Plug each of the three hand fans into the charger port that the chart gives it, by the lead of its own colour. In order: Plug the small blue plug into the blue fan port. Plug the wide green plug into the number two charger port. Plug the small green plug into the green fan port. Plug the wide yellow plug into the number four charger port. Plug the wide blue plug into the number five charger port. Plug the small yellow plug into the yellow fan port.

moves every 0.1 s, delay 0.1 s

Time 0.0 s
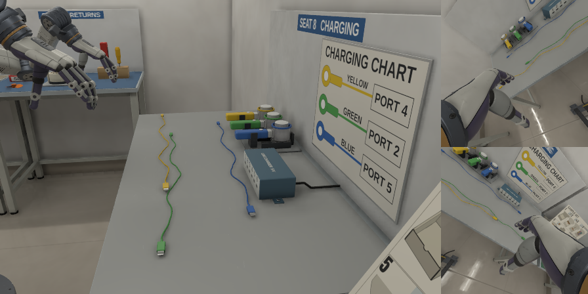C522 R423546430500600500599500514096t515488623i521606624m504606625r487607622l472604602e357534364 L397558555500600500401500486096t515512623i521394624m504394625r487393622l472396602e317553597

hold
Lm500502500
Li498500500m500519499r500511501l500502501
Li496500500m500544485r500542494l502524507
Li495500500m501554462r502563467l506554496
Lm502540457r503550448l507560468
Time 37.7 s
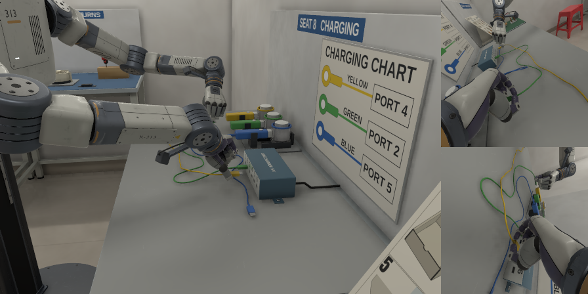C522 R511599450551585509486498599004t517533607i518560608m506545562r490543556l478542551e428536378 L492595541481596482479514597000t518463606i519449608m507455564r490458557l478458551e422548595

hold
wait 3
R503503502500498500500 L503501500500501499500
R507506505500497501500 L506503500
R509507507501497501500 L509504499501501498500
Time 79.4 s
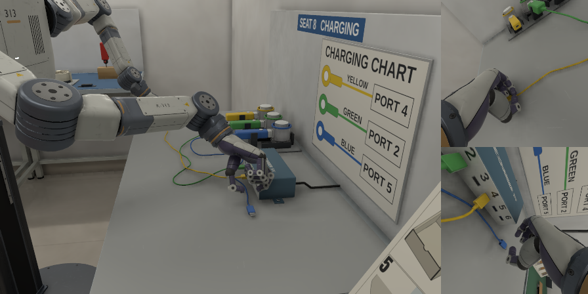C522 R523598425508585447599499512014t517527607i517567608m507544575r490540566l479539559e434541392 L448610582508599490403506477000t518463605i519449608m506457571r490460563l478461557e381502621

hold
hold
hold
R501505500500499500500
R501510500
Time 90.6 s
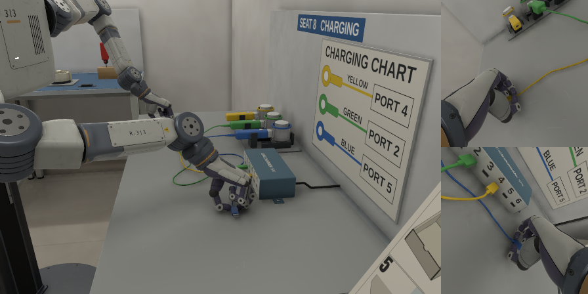C522 R513609423505597478599498513004t518533606i519560607m506545563r490541556l478542551e422549380 L448610582508599490403506477000t518463605i519449608m506457571r490460563l478461557e381502621

Rt499494500i500505500
Rt499493502i499507501m500499505r500500502l501498502
Rt500494501i499507501m500500506r500500506l501499504
Ri498506501m500500506
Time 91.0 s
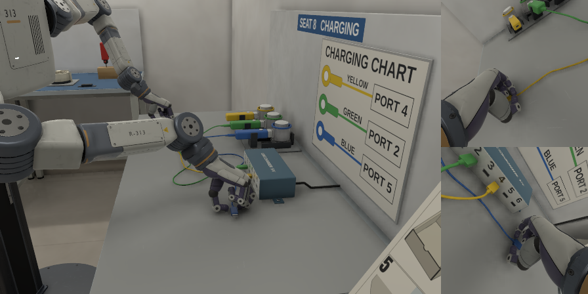C522 R513609423505598478599498513011t517528606i519564607m507544564r490540558l478540553e422549380 L448610582508599490403506477000t518463605i519449608m506457571r490460563l478461557e381502621

Rt500497500i498504501m500500506r500499503l500500502
R500499500497500500500t500499500i498502501m500499505r500500504l500500504
R500496500494500499500t500502500i499498500r500500503
R501491501490500498500t501506498i501494498m500500499r499501500l501500500
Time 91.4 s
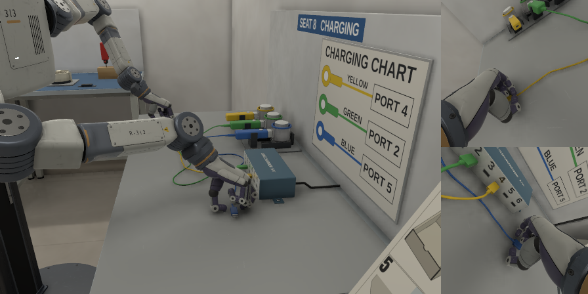C522 R513609423505597477599498513017t517524606i517569608m507544573r491540564l479539557e422549380 L448610582508599490403506477000t518463605i519449608m506457571r490460563l478461557e381502621

R501487502487500498500t501510497i502491496m500500497r500500497l501500497
R501485503486501498500t500500501i500501500m500500501r500500501l500500501
R500487504486501498500t499497502i499504502r500500502l500500502
R500491503488500499500
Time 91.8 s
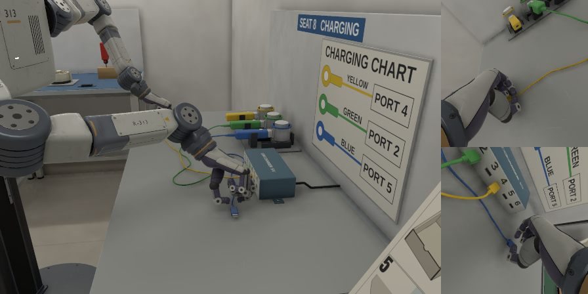C522 R513604423507592461599498513006t518532605i518563605m507543572r490540564l479539557e425548383 L448610582508599490403506477000t518463605i519449608m506457571r490460563l478461557e381502621

R501494502491500499500t500498500
R501498501495500500500
R500500501498500500500
Re502497500
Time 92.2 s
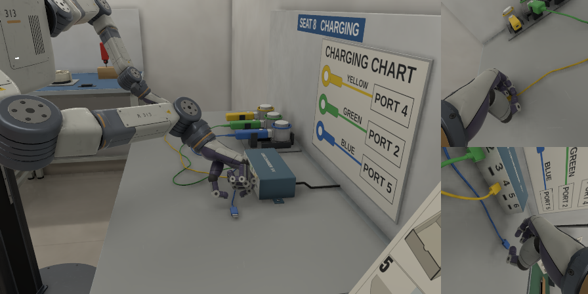C522 R513601423508586449599498513013t517527606i517567608m506543574r490540566l479539559e428547386 L448610582508599490403506477000t518463605i519449608m506457571r490460563l478461557e381502621

hold
hold
R501503500
R501507500
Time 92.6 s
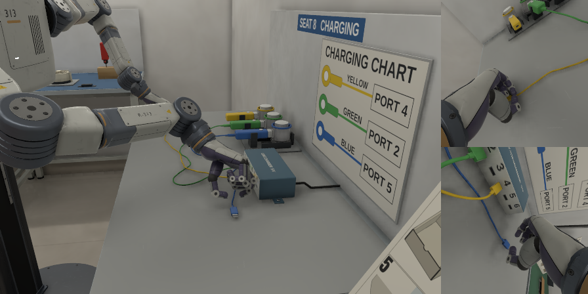C522 R513601423509585448599498513013t517527606i517567608m506543574r490540566l479539559e428546386 L448610582508599490403506477000t518463605i519449608m506457571r490460563l478461557e381502621

R501511501500501500500
R501513501500502500500
R501513500
R501511500
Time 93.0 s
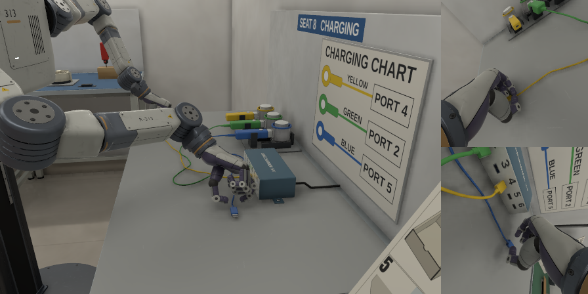C522 R513605424508585448599498512013t517527606i517567608m506543574r490540566l479539559e428548387 L448610582508599490403506477000t518463605i519449608m506457571r490460563l478461557e381502621

R500508500
R500505501
hold
hold
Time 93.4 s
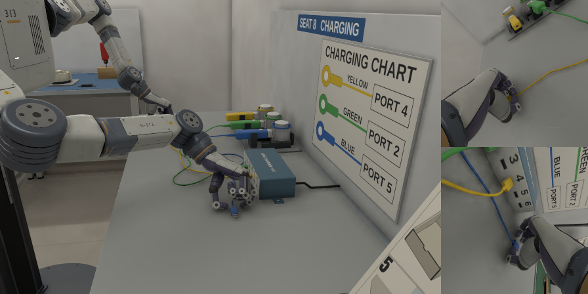C522 R513608423508585448599498511013t517527606i517567608m506543574r490540566l479539559e428549388 L448610582508599490403506477000t518463605i519449608m506457571r490460563l478461557e381502621

hold
R500501500
R500502500
hold
R501503500
Rt500505500i500495500
hold
Ri501495500
R499503500i501495500
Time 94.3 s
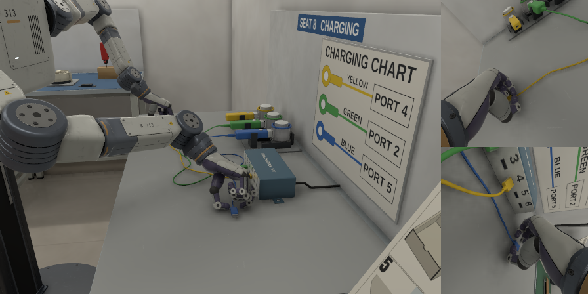C522 R514608423508585448599498511009t517530606i517565608m507543574r490540566l479539559e428549389 L448610582508599490403506477000t518463605i519449608m506457571r490460563l478461557e381502621

hold
Rt500497500i500495500
R499502500t500496500
R499502500500500501500i500496500
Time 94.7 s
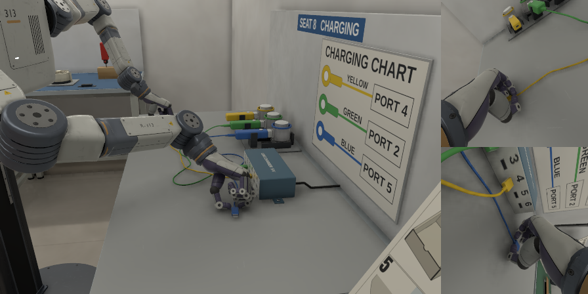C522 R514608424508585448599497511005t517532606i518561607m507543574r490540566l479539559e428549389 L448610582508599490403506477000t518463605i519449608m506457571r490460563l478461557e381502621

Ri500495500
R500503500
Ri500496500
Ri500496500
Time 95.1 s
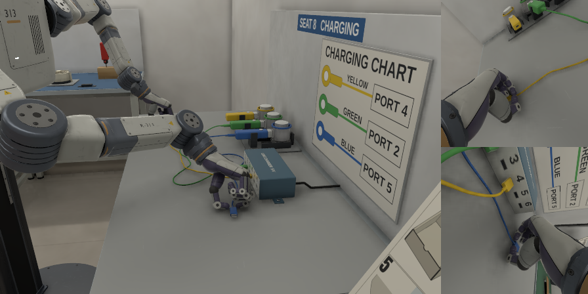C522 R514608424508585449599498511006t517529606i518557607m507543574r490540566l479539559e428549389 L448610582508599490403506477000t518463605i519449608m506457571r490460563l478461557e381502621

Ri500496500
Rt500503499i500498499
Rt501508498i501494497m500500497r500500498l500500498
R499503499t501512495i502490494r500500497
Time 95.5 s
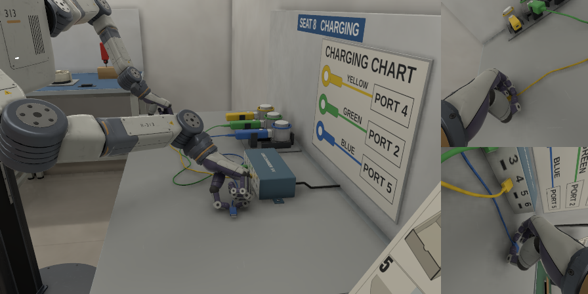C522 R514608424508585449599498511006t517528606i519556608m507543574r490540566l479539559e428549389 L448610582508599490403506477000t518463605i519449608m506457571r490460563l478461557e381502621

Rt501512495i502488493m500500497r500500497l501500497
R500503499i503487492m500500497r500500497
Rt501510494m500500497r500500497l501501498
Rm500500497r500500497l500500498
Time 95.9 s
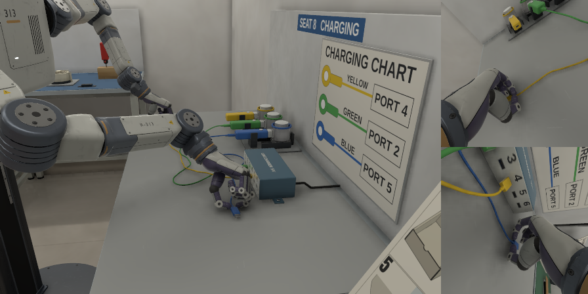C522 R514608423508585449599498511003t517531607i523556608m507543571r490540562l479539556e428549388 L448610582508599490403506477000t518463605i519449608m506457571r490460563l478461557e381502621

hold
Ri503487492m500500497r500500497l500500498
hold
Rm500500497r500501498l500501498 Le504498499
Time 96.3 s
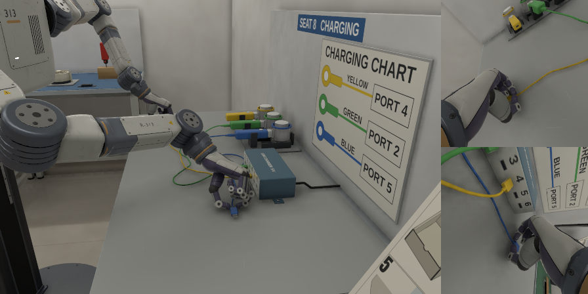C522 R514608424508585449599498511004t517532607i518558609m507543566r490540559l479540553e428549388 L448610582508599490403506477000t518463605i519449608m506457571r490460563l478461557e381502621

hold
Re499500500 Le506497499
Rm500501498r499501499l500501499
Le505497499
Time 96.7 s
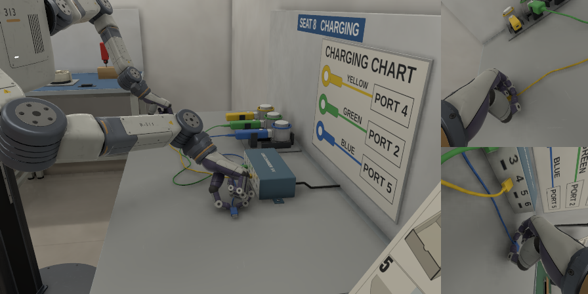C522 R514608424508585449599498511004t517532607i518558609m507543564r490541558l478541552e428549389 L448610582508599490403506477000t518463605i519449608m506457571r490460563l478461557e383501621

hold
Rm500501500r500501499 Le506498499
hold
Le508496499
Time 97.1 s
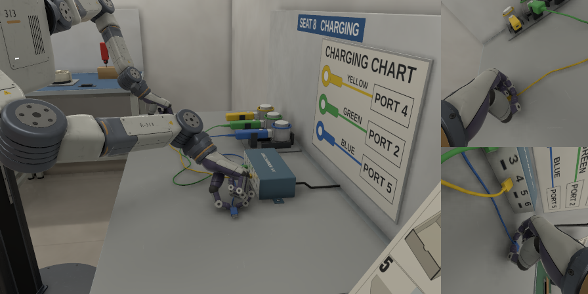C522 R514608424507585449599498511005t517532607i518558609m507545563r490542556l478542551e428549388 L448610582508599490403506477000t518463605i519449608m506457571r490460563l478461557e385500621

hold
Le507497499
Le507497499
Le510496498
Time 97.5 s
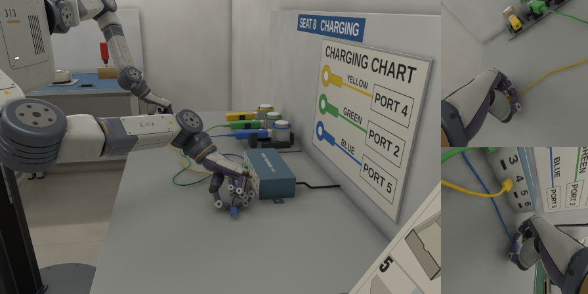C522 R514608424507585448599498511005t517532607i518558609m507545563r490542556l478542551e428549388 L448610582508599490403506477000t518463605i519449608m506457571r490460563l478461557e388498620

hold
Le509497498
R500502500 L501500500
R500501500 L500497500
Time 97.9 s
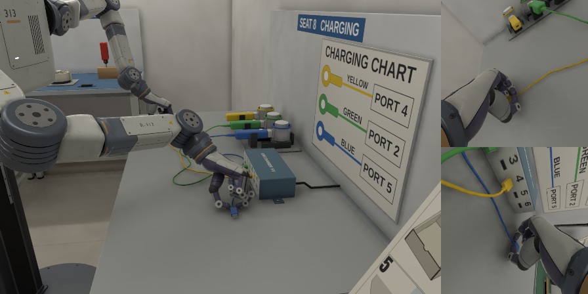C522 R514608424508585448599498511005t517532607i518558609m507545563r490542556l478542551e428549388 L448610582508599490403506477000t518463605i519449608m506457571r490460563l478461557e391496619

R500498500500497500500 L502491498
R500494501500492500500 L504486497
R499490501500485500500t501507494i502489493r500501499 L508482495500504500500e508480495
R499488502500480500500t500503496i502492496m500500499l500500499 L512481494499510500500e507478494
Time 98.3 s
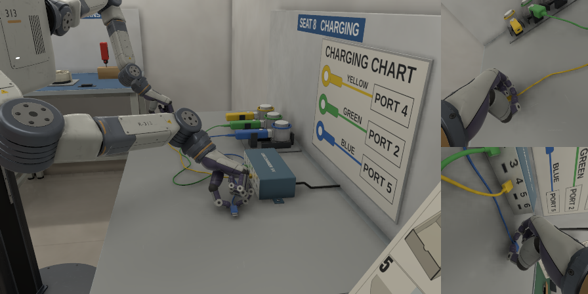C522 R514607424512585449598498520005t518532608i518558609m507545563r490542556l478542551e427549386 L449605581508599490403506478000t518463606i519449608m506457571r490460563l478461557e393492619

R498488504500477500500i501493496 L516483492498517499500e504482495
R497489506501476500500 L519485491497523499500e497490498
R497490507501476500500t499504497i501491495 L520488491497526500500e494498501
R497492508500476500500t499505497i502490494m500500501 L521490491497527500500
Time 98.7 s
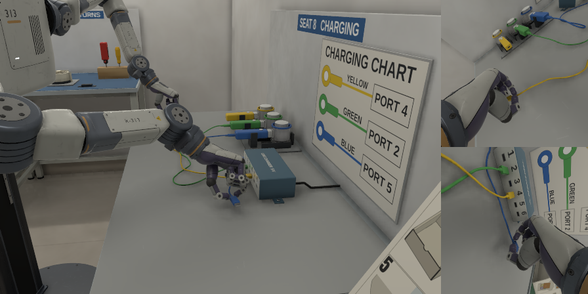C522 R513602426528585456586498551005t519532606i518558609m507545562r490543555l478542550e424544377 L456598577505599485400506505000t518463606i519449608m506457571r490460563l478461557e395485617

R497493509500476500500t499506496i503488493 L521492491498526500500
R496494510501477500500t499508495i503487492 L522493491497526500500
R496496511501476501500t500509494i502486491 L523494490497527500500
R496498511500476501500t500509494 L524495489497527499500
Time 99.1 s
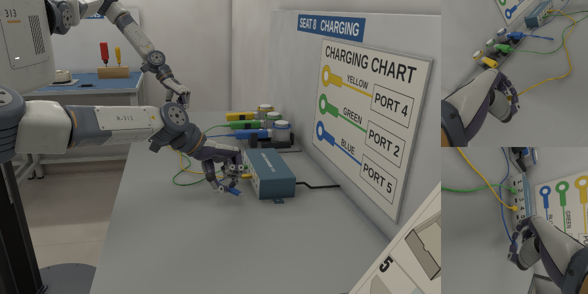C522 R512599431542585468563498578004t518532607i522557609m507545563r490543555l478542550e422538371 L466595573498598481410507543000t518463606i519449608m506457571r490460563l478461557e391492619

R497498512500476500500 L523496491497527499500e491576501
R497499512501476501500i503487492 L523498493497526500500
R498500511501478501500 L522499493498525500500
R499501510500480500500e507490504 L520502492498523501500
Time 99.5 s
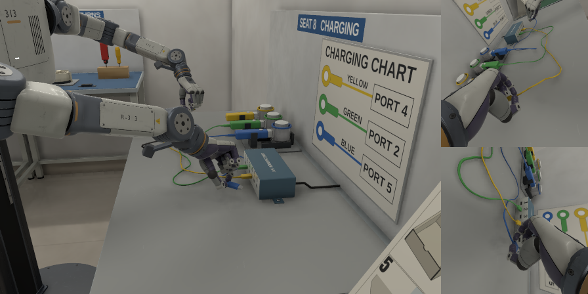C522 R511598437550586485532498595005t518532608i518558609m507545563r490543555l478542550e424528369 L475593570492597478434511574000t518463606i519449608m506457571r490460563l478461557e389522619

R500502509500479500500 L520502492498524501500
R501503509500478501500 L520503493498525500500
R502502510501478500500 L518504495498524500500
R502502508501482500500 L515505497498519500500
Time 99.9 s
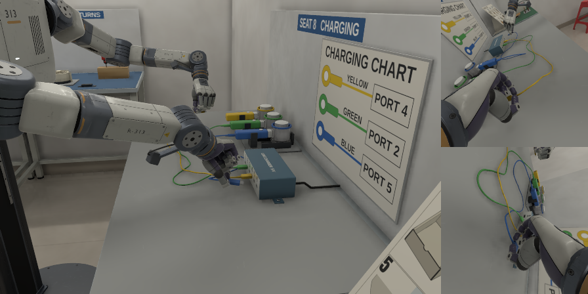C522 R511599441552586500501499600005t519532608i518558609m507545563r490543555l478542550e426529371 L484594567484597480464513592000t518463606i519449608m506457571r490460563l478461557e404542608

R503502505500487500500 L511503499499513500500
Rt498507494i502489493 L506502500500507500500
R501500501t498503496i501493495m500500499 L503502500
Rt498502497
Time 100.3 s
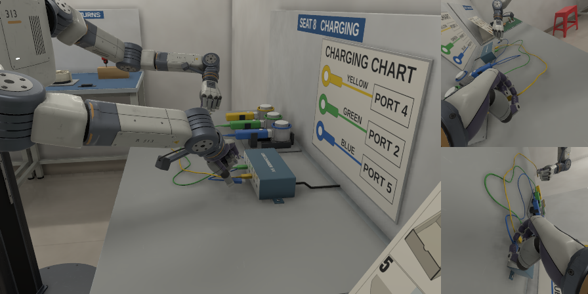C522 R512599443551586509486498599005t518532607i518558609m507545563r490543555l478542550e427534375 L488595566481596481480515597000t518463606i519449608m506457571r490460563l478461557e416546600

hold
Ri502492496
hold
hold
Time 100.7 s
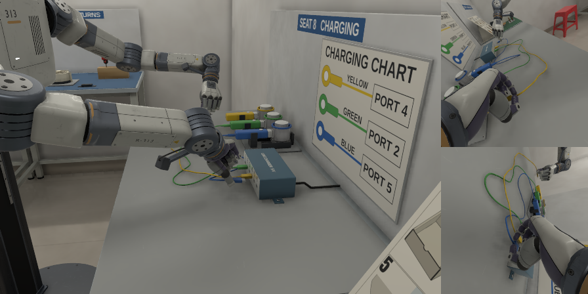C522 R513599443551586509486498599005t517531607i519558608m507545562r490543555l478542550e428535376 L488596566481596481480515597000t518463606i519449608m506457571r490460563l478461557e416546600

hold
L499499500
hold
hold
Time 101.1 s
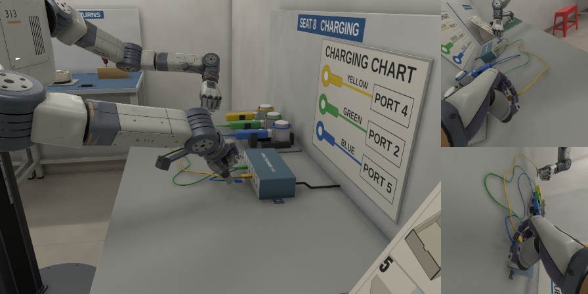C522 R513599443551586508486498599005t517531607i519558608m507545562r490543555l478542550e428534376 L488595566481596481480515597000t518463606i519449608m506457571r490460563l478461557e416546600

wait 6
R501501502502501497500
R501501503503503494500
R500502503503504493500
R500500502503503494500
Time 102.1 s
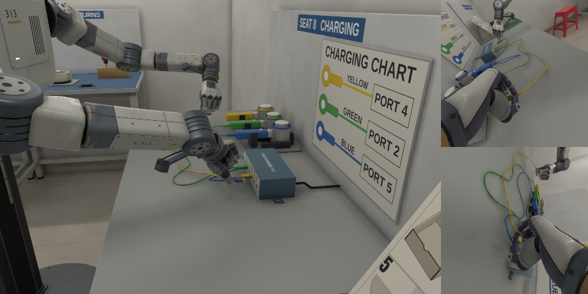C522 R513600444555583509488497599005t517531607i519557608m507545562r490543555l478542550e426536375 L488595566481596481480515597000t518463606i519449608m506457571r490460563l478461557e416546600

R500500502502502496500
hold
hold
hold
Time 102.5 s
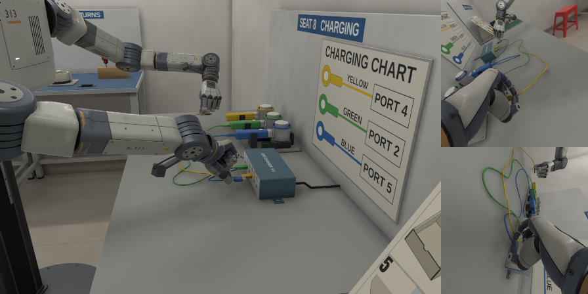C522 R513600445560579510491495599005t517531607i519557608m507545562r490543555l478542550e424537373 L488595566481596481480515597000t518463606i519449608m506457571r490460563l478461557e416546600

hold
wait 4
R502501501500500502500 L504502500500500499500
R504503503500499503500t501503497i500493496m500500501 L509503499501500497500
R507504505500499504500 L512504498501500496500
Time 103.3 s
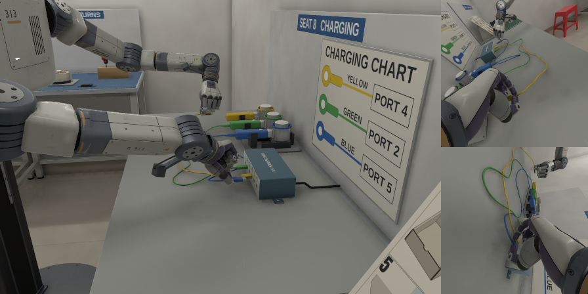C522 R513600445559580510491495599005t517531607i519557608m507545562r490543555l478542550e425537374 L488596566481596481480515597000t518463606i519449608m506457571r490460563l478461557e416546600

R508505506500500505500 L512505498501500496500
R508504505499500505500 L511505499501501496500
R506502504 L511504499501501496500
R504501502500500501500 L511503499501500496500
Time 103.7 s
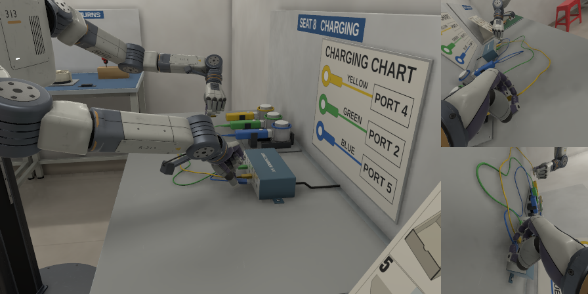C522 R516602447554584510491494599005t518531607i518558608m507545563r490543555l478542550e428538379 L494598565487598483481514597000t518463606i519449608m506457571r490460563l478461557e419547597

R502501500 L509503499501500497500
R502500500 L508502499501500498500
R502500501 L507502499501500498500
R503500501 L506501500
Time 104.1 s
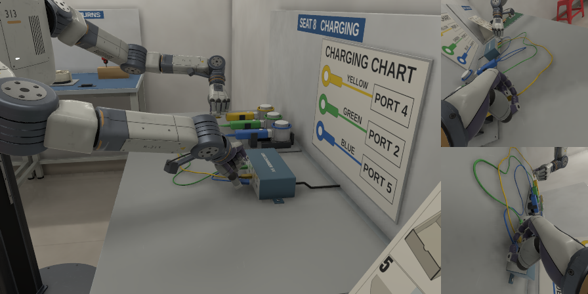C522 R518602447553584510491494599005t518531607i518558608m507545563r490543555l478542550e429539381 L498599565491598484482514597000t518463606i519449608m506457571r490460563l478461557e422547595

L504501501
R502500500e503497502 L503500501
R502500500 L502500500
R503499500 L504499500
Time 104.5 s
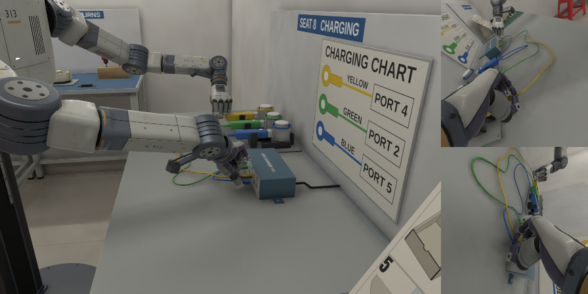C522 R519602448553584510491494599005t518531607i518558608m507545563r490543555l478542550e430538382 L500599565492598485482514597000t518463606i519449608m506457571r490460563l478461557e423547594

R503500500500499500500t498503497 L505500501
R503501499500497500500 L507500501
R503501498500496500500t497505496i502491495 L507501501
R503501499500497500500t498506496i502490494 L508500501500500500500
